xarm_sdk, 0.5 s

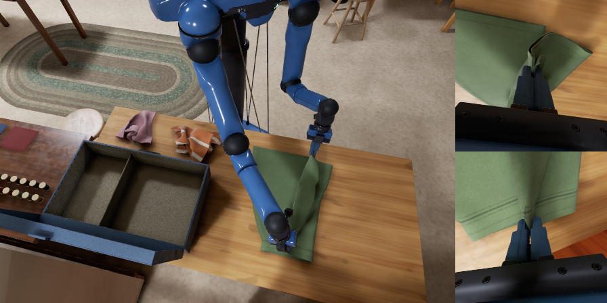R 753 -221 69, 30 18 -94, 61 72 33, 8. L 469 104 99, 30 -27 -92, 67 74 0, 4. Base. Camera 810 -495 1170, -43 22 -88, 47 88 -1
right.set_servo_cartesian([752.8, -221.5, 68.6, 160.4, 5.8, 137.9])
right.set_gripper_position(74)
left.set_servo_cartesian([468.6, 104.3, 98.6, 180.0, 23.6, 137.9])
left.set_gripper_position(37)
base.move(0.0, 0.0, 0.0)

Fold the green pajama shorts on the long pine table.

right.set_servo_cartesian([746.8, -229.7, 64.3, 158.4, 6.0, 138.7])
right.set_gripper_position(63)
left.set_servo_cartesian([436.0, 66.7, 94.1, 178.6, 23.2, 138.7])
left.set_gripper_position(54)
base.move(-0.2, -0.1, 0.0)
